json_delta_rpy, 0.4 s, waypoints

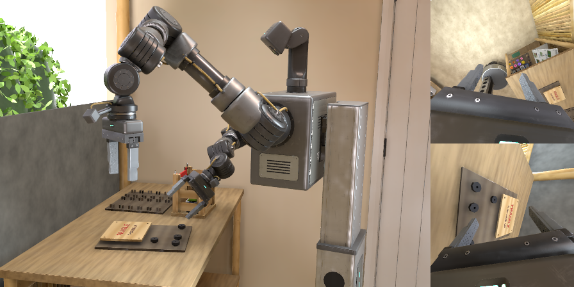R 449 24 137, 52 57 -63, 34 54 77, 110. L 280 611 383, -1 0 -100, 89 -46 -1, 80. Base. Camera -362 1524 618, 41 -90 -15, -91 -41 2

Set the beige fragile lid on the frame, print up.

{"right": {"position": {"x": 71.7, "y": 8.3, "z": -2.3}, "rotation": {"roll": 16.8, "pitch": -8.3, "yaw": -23.5}}, "left": {"position": {"x": 0.1, "y": 0.1, "z": -0.1}}, "base": {"forward": -0.2, "left": 0.0, "turn_left": 0.0}}
